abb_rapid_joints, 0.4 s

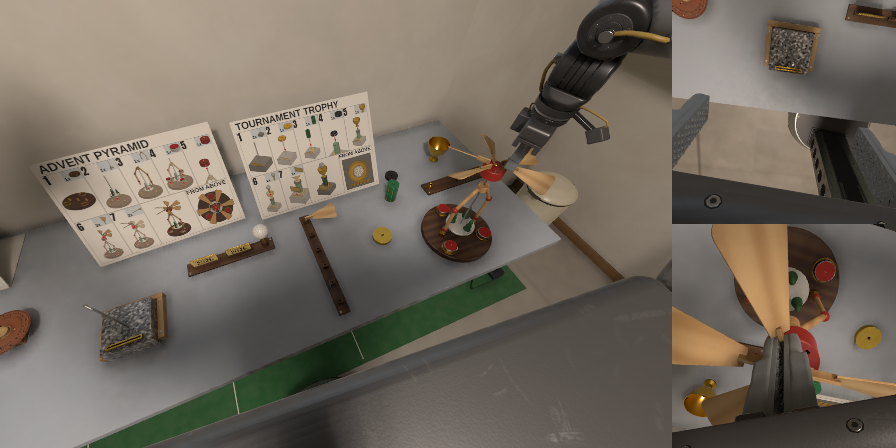R joints 130 66 -137 100 -76 13 -93, 454 -534 1062, 4 2 -100, -54 84 0, 3. L joints -27 140 33 102 -74 40 134, 471 422 1249, 0 0 -100, 0 -100 0, 110. Torso joints 805. Base. Head -17 54. Camera 119 -22 1491, 56 -17 -81, -30 -96 0
T_ROB_R: MoveAbsJ [130.2,66.4,-136.7,100.3,-75.9,13.0,-93.1], vmax, fine, tool0;
T_ROB_R: g_MoveTo 2.8;
T_ROB_L: MoveAbsJ [-27.1,139.6,32.6,101.7,-74.1,40.5,133.5], vmax, fine, tool0;
T_ROB_L: g_MoveTo 110.0;
Set_torso [805.3];
Set_base [0.0,0.0,0.0];
Set_head [-17.2,54.5];

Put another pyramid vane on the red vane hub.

T_ROB_R: MoveAbsJ [128.9,66.5,-136.7,100.4,-74.8,12.3,-93.0], vmax, fine, tool0;
T_ROB_R: g_MoveTo 0.0;
